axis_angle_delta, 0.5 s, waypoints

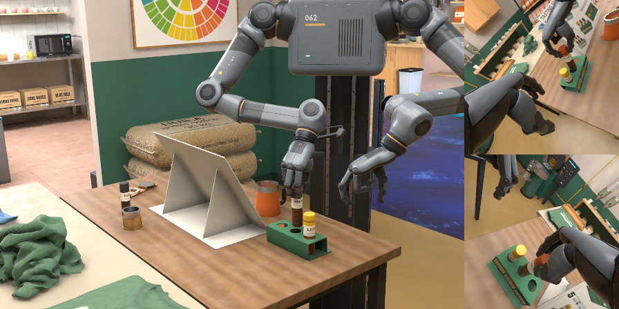R 383 -49 969, -2 -4 -100, 97 -25 -1, 20, tips 16 28 123, 25 62 124, 6 67 124, -14 43 56. L 468 131 996, 1 0 -100, -31 95 0, 62, tips 17 -7 124, 27 -86 125, 6 -87 125, -13 -40 66. Base. Camera 1749 239 1459, -91 -32 -26, -32 95 -3

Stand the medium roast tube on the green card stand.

right position: 0.0 0.1 -0.6; rotation: -0.87 -0.50 -0.01 2.0; gripper: 0.5; thumb: 0.2 1.8 -0.6; index: 0.0 -0.6 -0.2; middle: 0.0 -1.2 -0.5; ring: 0.0 -0.1 0.1
left position: 0.0 0.0 0.0; gripper: 6.3; thumb: 0.0 0.0 0.0; index: 0.0 0.0 0.0; middle: 0.0 0.0 0.0; ring: 0.0 0.0 0.0
base: 0.0 0.0 0.0
